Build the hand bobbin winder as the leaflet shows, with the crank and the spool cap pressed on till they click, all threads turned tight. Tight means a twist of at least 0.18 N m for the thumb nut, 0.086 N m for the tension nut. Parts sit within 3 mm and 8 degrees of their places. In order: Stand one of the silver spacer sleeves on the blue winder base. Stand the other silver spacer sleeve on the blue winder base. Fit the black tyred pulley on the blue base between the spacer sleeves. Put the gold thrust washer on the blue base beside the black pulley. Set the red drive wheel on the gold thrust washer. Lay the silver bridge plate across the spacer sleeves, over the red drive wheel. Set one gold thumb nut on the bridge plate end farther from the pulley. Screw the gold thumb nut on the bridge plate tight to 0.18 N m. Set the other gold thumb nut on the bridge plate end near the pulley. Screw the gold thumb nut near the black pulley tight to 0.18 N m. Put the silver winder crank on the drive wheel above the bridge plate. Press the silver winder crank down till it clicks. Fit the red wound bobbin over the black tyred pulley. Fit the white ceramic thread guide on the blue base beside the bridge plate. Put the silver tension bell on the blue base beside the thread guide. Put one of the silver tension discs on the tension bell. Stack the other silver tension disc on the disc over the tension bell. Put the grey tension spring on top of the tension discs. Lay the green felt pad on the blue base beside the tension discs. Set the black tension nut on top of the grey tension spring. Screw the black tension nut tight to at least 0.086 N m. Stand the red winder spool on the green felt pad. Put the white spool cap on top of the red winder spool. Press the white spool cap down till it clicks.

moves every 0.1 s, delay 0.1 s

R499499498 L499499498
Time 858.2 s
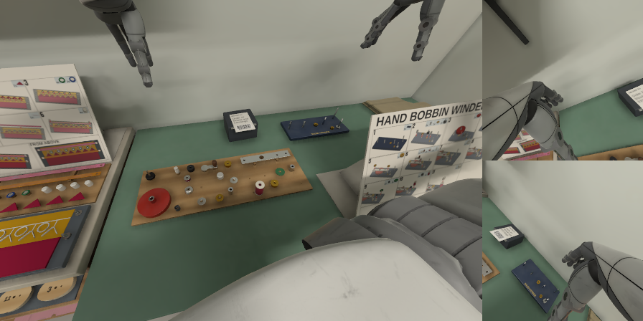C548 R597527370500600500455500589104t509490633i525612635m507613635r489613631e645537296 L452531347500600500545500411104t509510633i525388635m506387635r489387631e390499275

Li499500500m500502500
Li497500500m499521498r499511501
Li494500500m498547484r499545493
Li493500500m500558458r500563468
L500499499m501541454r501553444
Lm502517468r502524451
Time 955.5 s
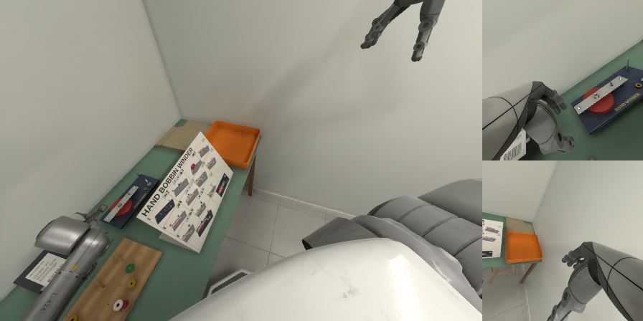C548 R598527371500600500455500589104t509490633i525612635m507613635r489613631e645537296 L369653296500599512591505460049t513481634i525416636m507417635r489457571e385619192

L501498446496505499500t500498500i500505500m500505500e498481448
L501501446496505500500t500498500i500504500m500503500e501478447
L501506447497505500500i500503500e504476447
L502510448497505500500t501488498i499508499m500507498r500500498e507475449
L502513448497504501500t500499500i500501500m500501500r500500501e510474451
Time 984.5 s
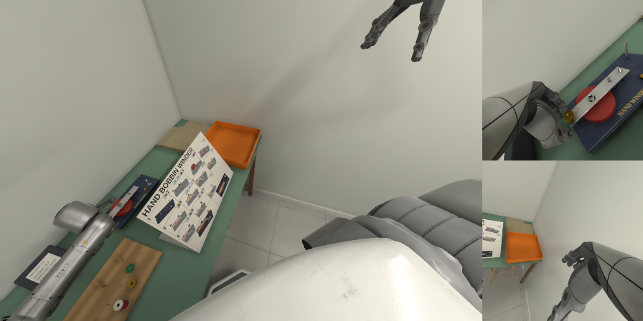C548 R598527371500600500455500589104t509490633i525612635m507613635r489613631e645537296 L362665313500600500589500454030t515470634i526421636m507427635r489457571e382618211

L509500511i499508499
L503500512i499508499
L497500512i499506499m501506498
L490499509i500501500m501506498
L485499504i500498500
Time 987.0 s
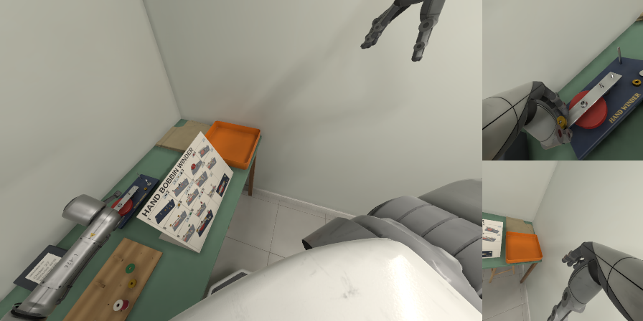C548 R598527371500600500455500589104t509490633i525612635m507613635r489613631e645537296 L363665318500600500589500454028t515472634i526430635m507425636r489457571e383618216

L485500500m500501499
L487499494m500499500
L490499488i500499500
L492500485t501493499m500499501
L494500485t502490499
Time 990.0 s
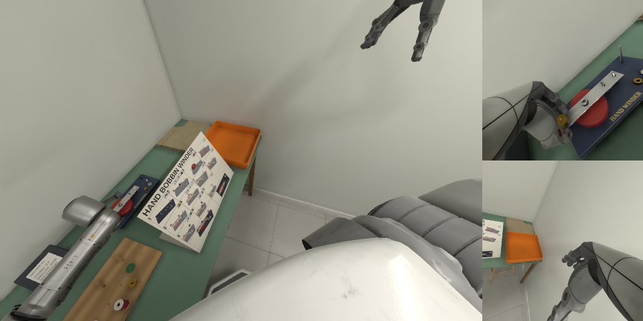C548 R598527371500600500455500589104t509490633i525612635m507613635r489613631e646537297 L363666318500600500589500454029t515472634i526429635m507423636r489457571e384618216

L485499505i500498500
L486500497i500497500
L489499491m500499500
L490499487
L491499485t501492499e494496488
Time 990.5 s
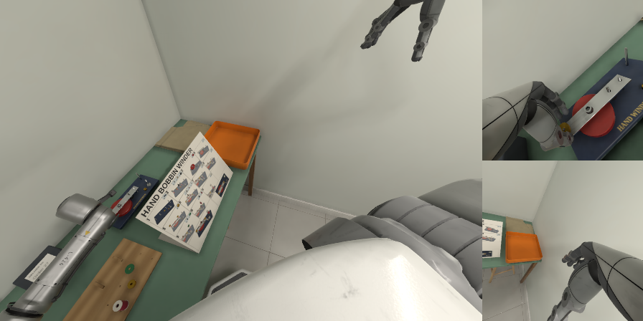C548 R597527371500600500455500589104t509490633i525612635m507613635r489613631e645537296 L358665318500600500589500454035t514479635i526428635m507427635r489457571e381617217

L497500485t502490499e496497487
L505500487t502490499
Lt501494499
L502499497t500501500
hold
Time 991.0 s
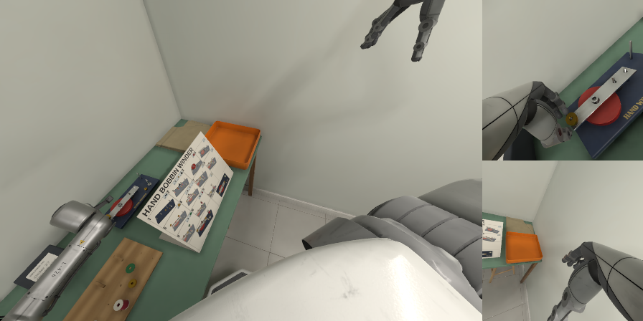C548 R598527371500600500455500589104t509490633i525612635m507613635r489613631e645537296 L359666313500600500589500453025t515468634i526427635m507426635r489457571e381617211

hold
Lt500502500
Le513513501
Le527525503
Le534528506
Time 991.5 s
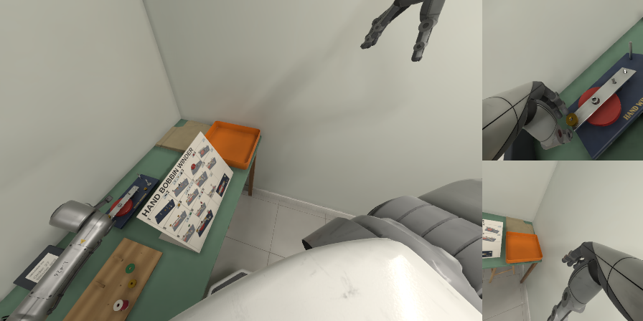C548 R598527371500600500455500589104t509490633i525612635m507613635r489613631e645537296 L359665313500600500588500453029t515472634i526427635m507426635r489457571e386621212

Le535526508
Le537525511
Le535521512
hold
hold
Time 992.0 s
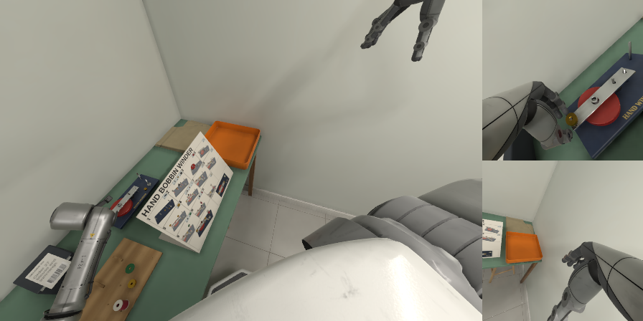C548 R597527371500600500455500589104t509490633i525612635m507613635r489613631e645537296 L359665313501600500588499453029t515472634i526427635m507426635r489457571e401632216

hold
L502500502
L504500505
L504500506
L504500506
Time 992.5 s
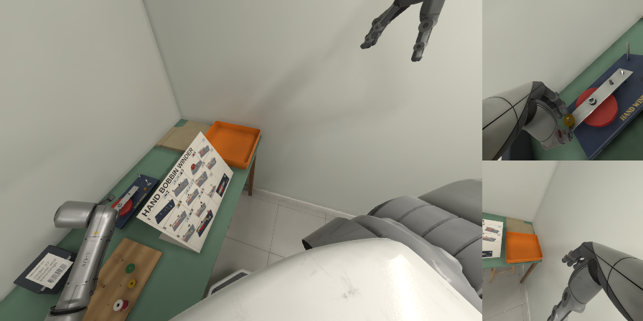C548 R598527371500600500455500589104t509490633i525612635m507613635r489613631e645537296 L360666315500600500588500453029t515472634i526427635m507426635r489457571e403632218

hold
hold
hold
L500499499
Lt500499500m500502500
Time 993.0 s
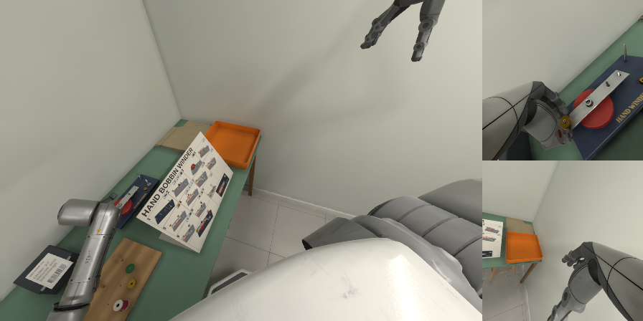C548 R597527371500600500455500589104t509490633i525612635m507613635r489613631e645537296 L360666316500600500588500453029t515472634i526427635m507426635r489457571e403633219

Lt501496500i500504500m500505500
Li500507500
Lt501496500i500503500m500505500
L499500499501504500500t500501500m500505500
L499500499501523500500t501488497i499505499m499506498r500500499
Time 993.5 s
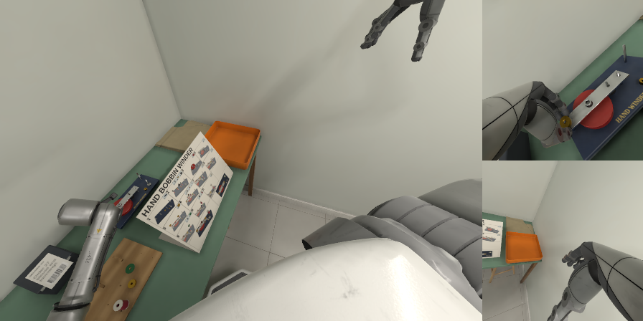C548 R597527371500600500455500589104t509490633i525612635m507613635r489613631e645537296 L360666316500600500587500451022t515469634i526431635m507432636r489457571e403632219

L500500499500543500500t503474490i498512496m499511494r500500497
L499500498500554500500t503471489i498513496m499512494
L499499499501555499500t503470488i498513495m500513494r500500497
L499498499501552499500t503467486i498515494m500514493r500500497
L499498500501549499500t503466485i497516494m500515493r500500497
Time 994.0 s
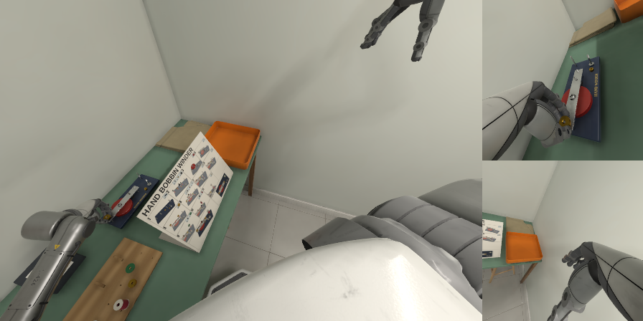C548 R597527371500600500455500589104t509490633i525612635m507613635r489613631e645537297 L361666316499600499526499403016t516466633i525433635m506434634r489457567e385621207

L499498500501545499500t503466485r500500497e463457509
L500498500501542499500t503466485r500499497
L500498500501541499500t503466484r500499497
L500498500500541499500t503466484i499517493r500499497e490482534
L502498499499543498500t503466485i498519493m500512494r500499498
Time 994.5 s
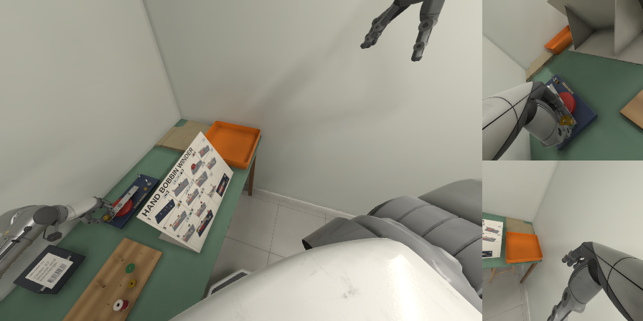C548 R598527371500600500455500589104t509490633i525612635m507613635r489613631e646537297 L360666316499600500449500414016t516465633i524431635m506436634r489456563e368600211

L504498499500542499500t502467485i498521492m500510495
L505498498500528499500t502468486r500498499
Lt502468486i497522492m500506497
Lt502468485i497522491m500505497
Lt502468486
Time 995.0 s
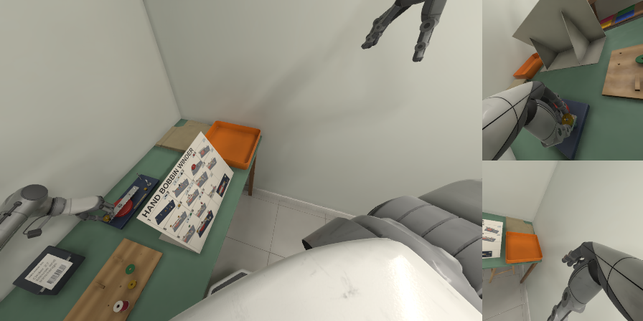C549 R598527370500600500455500589104t509490633i525612635m507613635r489613631e646538295 L360666316500600501416501446013t516464633i525430635m506440633r489453560e368596225

Lt501469486m500505497
Lt501470487
Lt500481493i498513496m500503498
Lt500497499i500502500m500501500
Lt500501500i500499500m500499500
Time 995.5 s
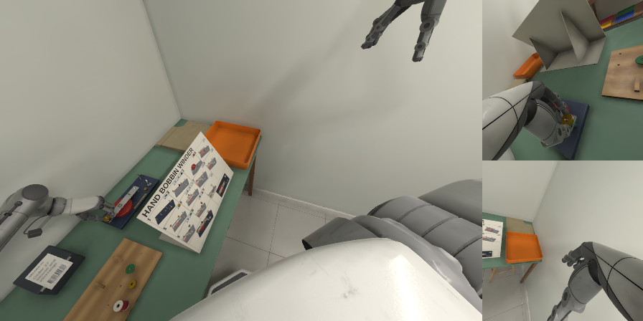C548 R598527370500600500455500589104t509490633i525612635m507613635r489613631e646538296 L361666316500600501416500446014t516465633i525430635m506439633r489453560e367596225

hold
Li500499500m500499500
Lt500499499i500499500m500499499
Lt500502499i500496500m500496499
Lt500502499
Lt500502500i500498500m501497500
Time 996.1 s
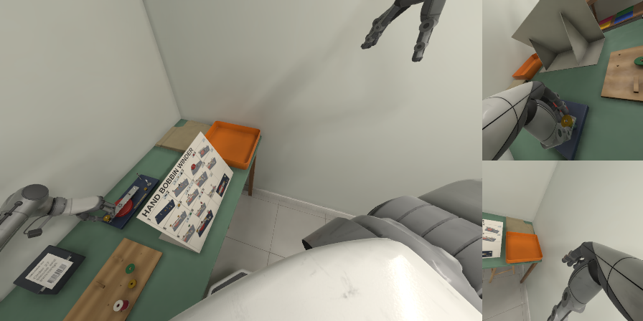C548 R598527370500600500455500589104t509490633i525612635m507613635r489613631e646538296 L361666316500600501415501447021t516469633i525428635m506435633r489453560e367596226

Li500501500m501498500
Li500502500
Lt500499500
L500500499500493500500t500499500m500501500
L500500499500475500500t500500501m500498501r500502504
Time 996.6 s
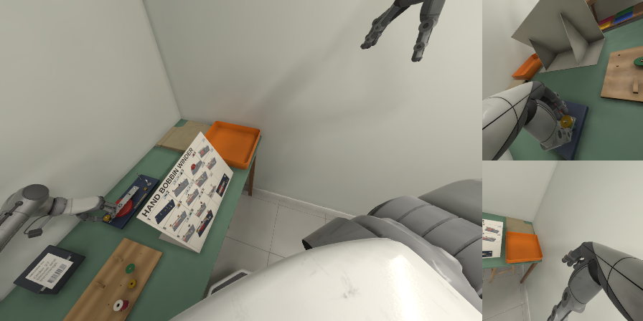C548 R598527371500600500455500589104t509490633i525612635m507613635r489613631e645537296 L361666316500600500416500446024t515470633i525427635m507432633r489453560e367596226

L500499498500461500500t500501501m500496502r500503507
L500498497500458500500t500501501
L500499498501459500500r500501505
L500500499501460500500t500501500m500499500r500500504
L501500500501459500500m500499500e523532480
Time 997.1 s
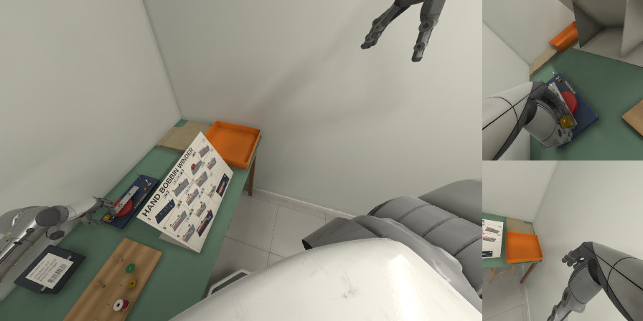C548 R598527371500600500455500589104t509490633i525612635m507613635r489613631e645537297 L360666316500600499470499405027t515471634i525427635m507428635r489457568e368600211

L501500500501456501500i500499500r500500502
L501500499501453501500
L500499499501449501500
L500500498500449501500
L501500499500458502500
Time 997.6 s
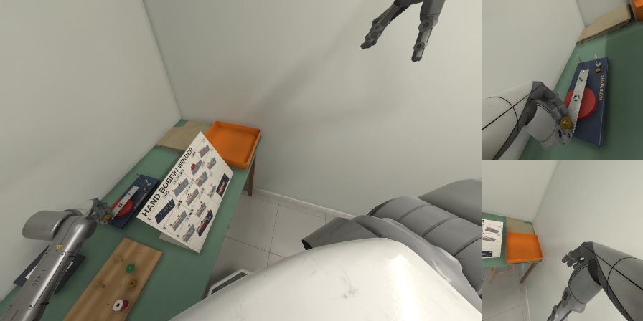C548 R598527371500600500455500589104t509490633i525612635m507613635r489613631e645537297 L360666316502600501553500415029t515472634i525427635m507427635r489457571e385620206

L501500500499471502500
L500500499499486501500
hold
hold
hold
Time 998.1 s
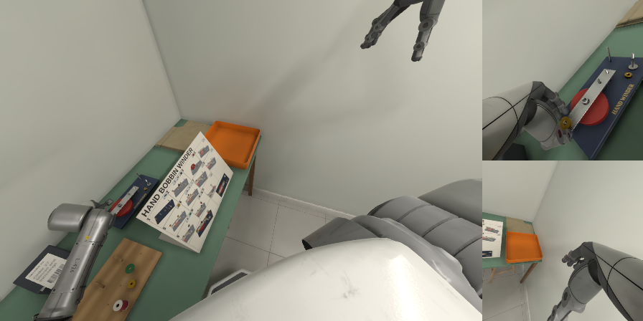C548 R597527371500600500455500589104t509490633i525612635m507613635r489613631e645537296 L360666316501600500579500438029t515472634i525427635m507427635r489457571e397629214

L500499499t500498500i500503500m500502500
Lt501495500i500505500m500504500
Lt501492501
L500499498500504500500t500501500i500505500m500504500
L500500499500523500500i500505500m500504501
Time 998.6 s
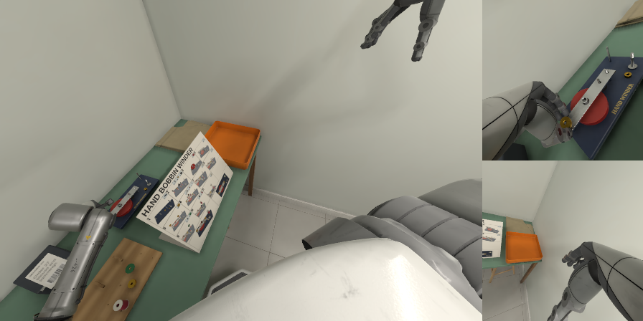C548 R597527371500600500455500589104t509490633i525612635m507613635r489613631e645537296 L361665316500600500577500437022t515470635i525432635m507432635r489457571e396629213

L499500499500543500500m500504500
L499499499501550500500t502483496i499505498m500504498r500500499
L499499498501547499500t504468490i498512495m499510494r500500497
L500498498501534499500t505459483i497517492m499515492
L500498499501521499500t504462483i497519492r500500497
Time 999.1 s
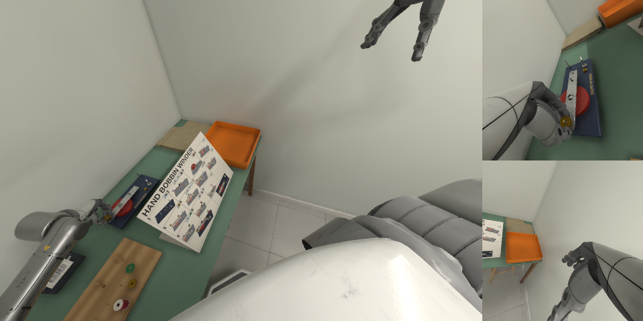C548 R598527371500600500455500589104t509490633i525612635m507613635r489613631e645537297 L361666316499600499517499401016t516467634i526432635m506435634r489456569e380615205

L501498500501510499500t504463483i497522491r500500497
Lt504464484r500500497
Lt504464484m500512494r500500497
Lt503466485i496521492m500511495r500499497
Lt502474490i497516494m500508496r500500498
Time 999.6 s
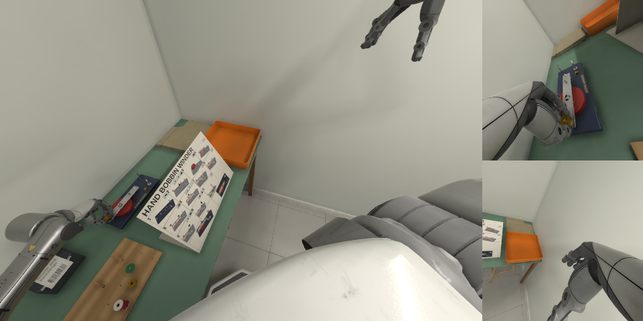C548 R598527371500600500455500589104t509490633i525612635m507613635r489613631e645537296 L361666316500600500504500400015t516466634i527432635m506437634r489456564e375610204

Lt500491498i499505499m500503499r500500501
Lt500501500i501500500m500500499
Li500499500m500499500
hold
L501499500500501500500t500500499i500499500m500499500
L501498500t500502500i500497500m500497500
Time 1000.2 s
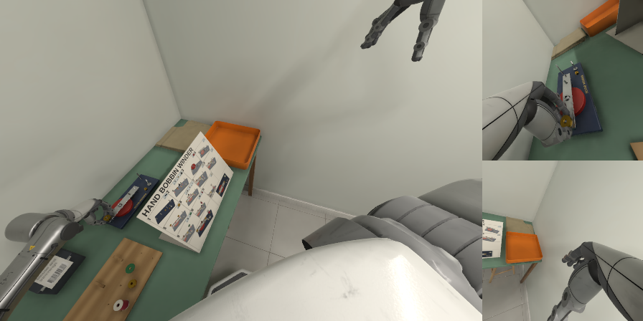C548 R598527371500600500455500589104t509490633i525612635m507613635r489613631e645537296 L361666316500600500504500400020t515468634i527430636m506435634r489456565e375610204

L501493500t499505500i500494500m500493500r500500502
L501489499t499505500i499496500m501491501r500501504
L503485494500501500500t500503500m501494501r500500505
L508484488500503500500r500500504
L518489477500506500500t500499500
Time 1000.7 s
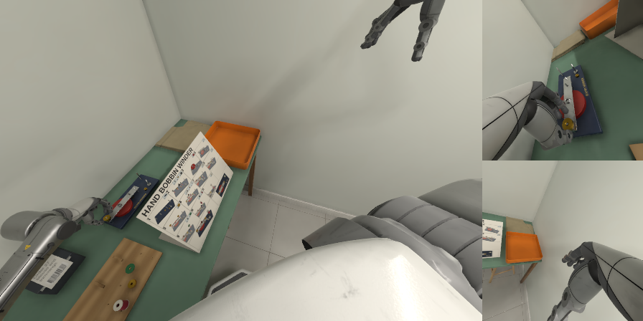C548 R598527371500600500455500589104t509490633i525612635m507613635r489613631e645537296 L362661314500600500502500400032t515474634i526425636m507426635r489457569e373607201

L528495466500509499500
L533498460500511499500r500500501
L534499459500513500500
L534500459500514500500
L534501459500515499500
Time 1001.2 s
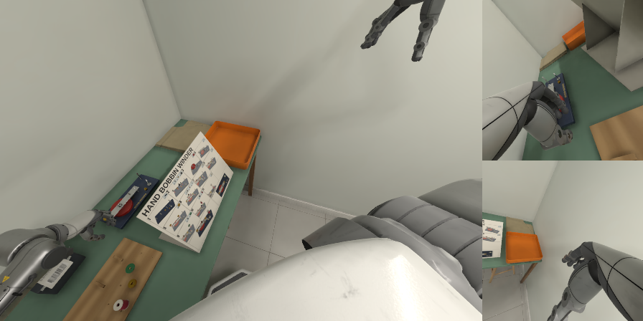C548 R598527371500600500455500589104t509490633i525612635m507613635r489613631e645537297 L376658299499600501486500401031t515473634i526425636m507425635r489457571e373603186

L533504459499515498500
L533507459499515499500
L534509460499514499500
L533509460500514499500
L532508461500512499500
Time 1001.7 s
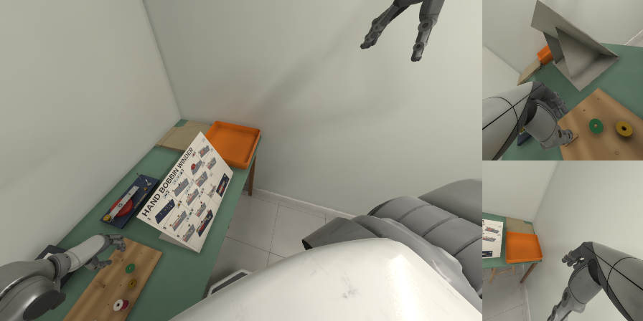C548 R597527371500600500455500589104t509490633i525612635m507613635r489613631e645537297 L394661278499600500460500408031t515473634i526425636m507425635r489457571e374594170

L530508464499510499500
L522510473499508499500
L515511482500505499500
L507511490
L502510496500501500500
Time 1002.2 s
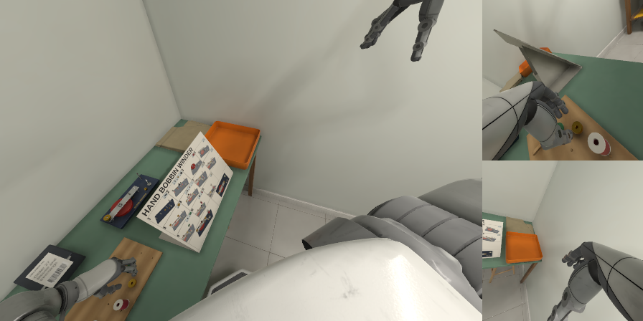C548 R597527371500600500455500589104t509490633i525612635m507613635r489613631e645537297 L407666262500600501445500416031t515473634i526425636m507425635r489457571e377590160

L500507498
L500502499
hold
hold
L500504498t500502500i500499500m500498500
L500509498
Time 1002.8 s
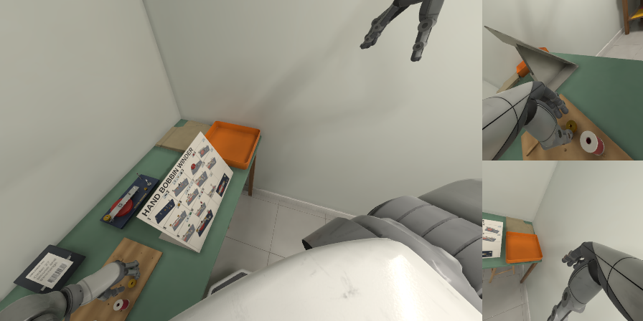C548 R597527371500600500455500589104t509490633i525612635m507613635r489613631e645537297 L408669261500600500444500417031t515473634i526425636m507425635r489457571e378591160

L500511498
L499510498i500499500
L500508499
L500506499
hold
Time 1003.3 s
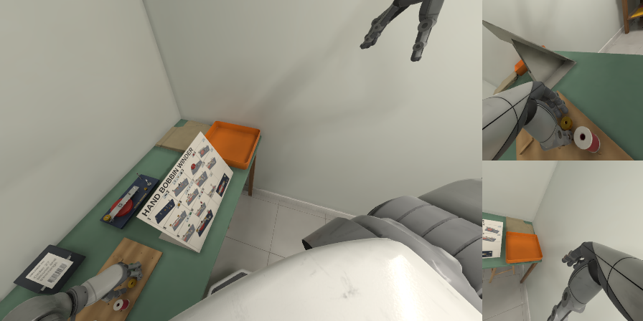C548 R597527371500600500455500589104t509490633i525612635m507613635r489613631e645537297 L408674261500600500444500417035t514475634i526424636m507424635r489457571e379594161

hold
hold
Lt500497500i500504500m500503500
Lt501496500i500506500m500504500
Li500506500m500504500
Lt501497500i500506499m500504500
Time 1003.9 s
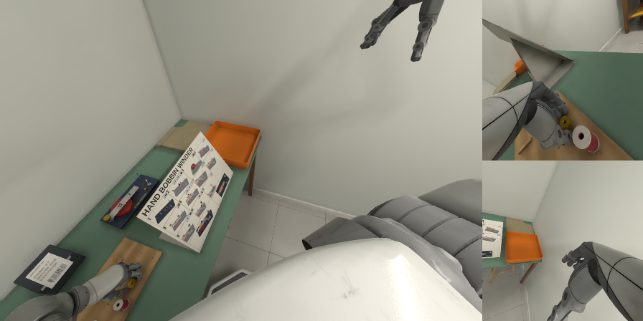C548 R597527371500600500455500589104t509490633i525612635m507613635r489613631e645537297 L408675261500600500444500417030t515472634i526427636m507426635r489457571e379594160

Lt500497500i500506499m500504500
Lt500497500i500505500m500504500
Lt501497500i500499500m500505500
Lt500501500m500505500
Lt500499500i499501500m499500500
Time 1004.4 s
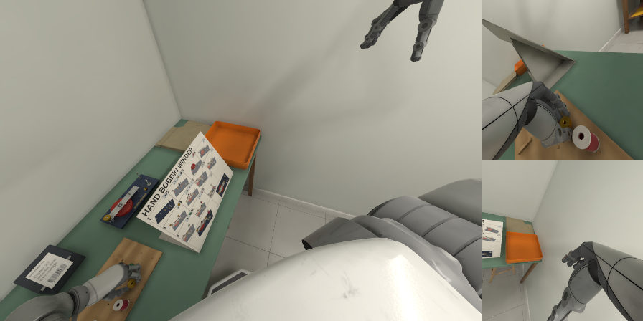C548 R597527371500600500455500589104t509490633i525612635m507613635r489613631e645537297 L408675261500600500444500417021t515469634i526433636m507432635r489457571e379594160

Lt500494499i499505500m500501499r500500499
Lt501490498i499506499m500502498r500500497
Lt501493499i500504499
L500499499t501492498i500505498m500503499r500500497
L500495500t501491497i499505498m500504499r500500497
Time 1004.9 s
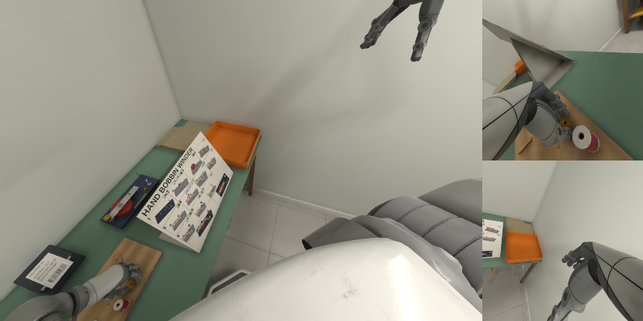C548 R597527371500600500455500589104t509490633i525612635m507613635r489613631e645537297 L408675261500600500444500417019t515469634i526434636m507433635r489456569e379594160

L500490500500499500500t501490497r500500497
L498484505500498500500t501490498i499506499m500505499r500500497
L495482513500496500500t501490498r500499497
L490484527500492500500
L485486539500488500500t501490497r500499497
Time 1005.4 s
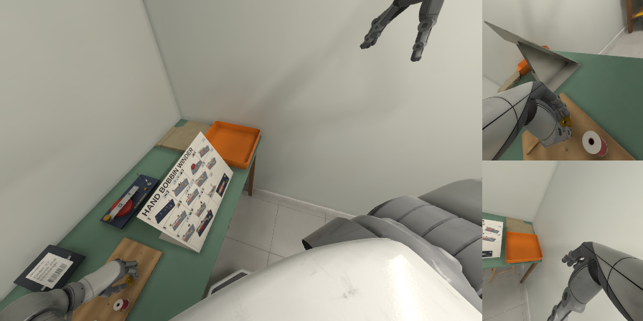C548 R597527371500600500455500589104t509490633i525612635m507613635r489613631e645537297 L406668265500600500448500414018t515468634i526434636m507433635r489456564e378595164

L483487545500484500500e506531528
L483487546500483500500t501488497i498507498m499505498r500499498e509533530
L483487544500482500500t501487496i498508497m499506497
L484487542501482501500t501486496r499498499
L484488541501482501500t501486496
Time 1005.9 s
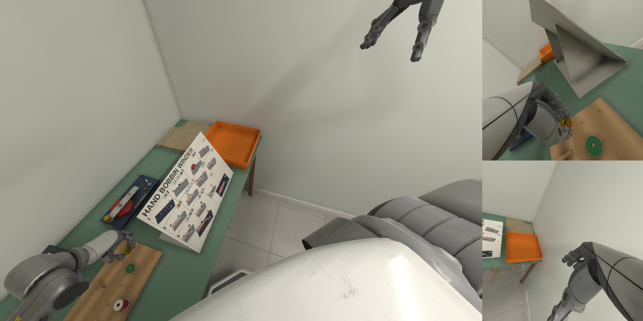C548 R597527371500600500455500589104t509490633i525612635m507613635r489613631e645537297 L398662287501600499473500404018t516468634i526434636m506434635r489455561e380607177

L485489540500482501500t501486496
L485491541500481501500t501486496
L485493541501481501500t501486496
L485496540501482501500t501486496
L484498540501482501500t501486496
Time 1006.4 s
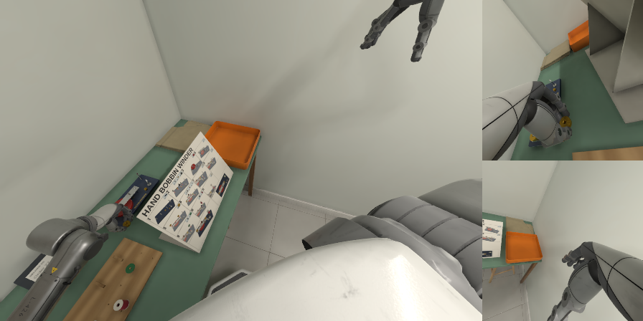C548 R597527371500600500455500589104t509490633i525612635m507613635r489613631e645537296 L390658309501600499507499400018t516468634i526434636m506434635r488453560e385619198

L483500542500482501500t501486496
L483500543500482501500t501486496m500505498
L483500545501482501500t501486496
L483500546501482501500t501486496
L483499545501484501500t501486496
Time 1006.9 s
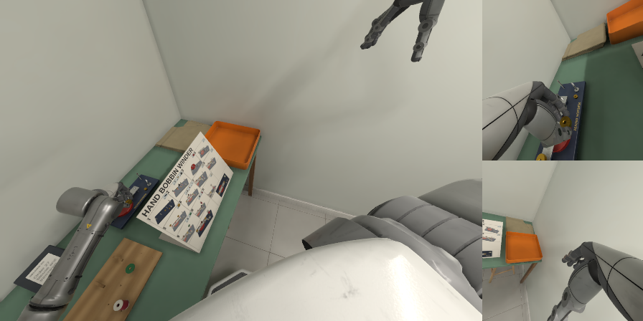C548 R598527371500600500455500589104t509490633i525612635m507613635r489613631e645537296 L381657333501600499539499408018t516468634i526434636m506434635r488453560e392625223

L484500542501487502500t501486496
L487503532500490502500t501486496
L491506520500493501500t501486496
L495509509t501486496
L498510502501499501500t501486496
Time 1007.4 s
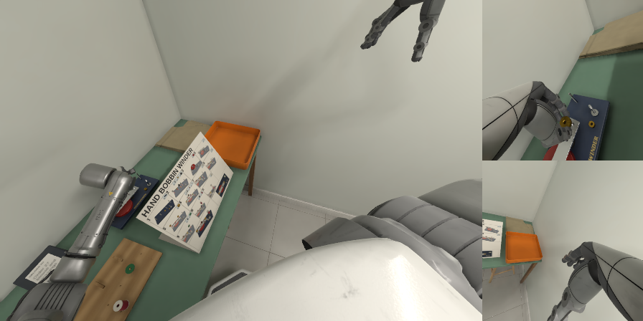C548 R597528370500600500455500589104t509490633i525612635m507613635r489613631e645537296 L373659352501600499559499419018t516468634i526434636m506434635r488453560e397622245

L499506498t501486496
Lt501486496
Lt501486496
Lt501486496
L499500499t501486496
L499501499t501486496i499508497
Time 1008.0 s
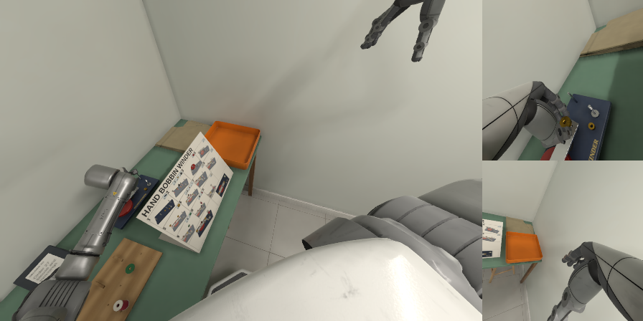C548 R597527370500600500455500589104t509490633i525612635m507613635r489613631e645537296 L373662353500600500559500419018t516468634i526434636m506434635r488453560e398622245

L499503500t501486496
L499504500t501486496
L499504499t501486496
L499504498t501486497
L499505498t501486496
